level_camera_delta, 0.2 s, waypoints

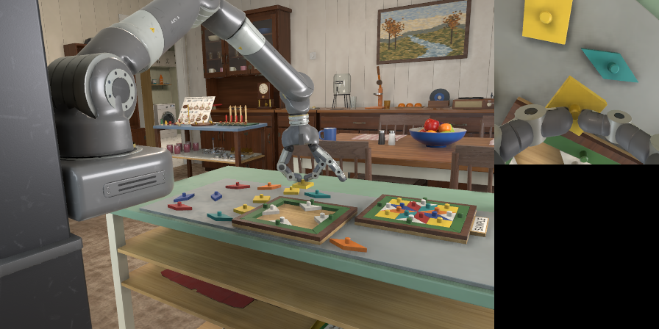R 164 282 1139, 6 100 0, 99 -6 -8, 4, tips 0 -16 158, 30 117 163, 0 11 160, -30 115 164. Base. Camera 357, -1 19 98, 100 4 0

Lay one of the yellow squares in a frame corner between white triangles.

R502500493500499500496t500506497i500508494m500492496r500508494 B500500500
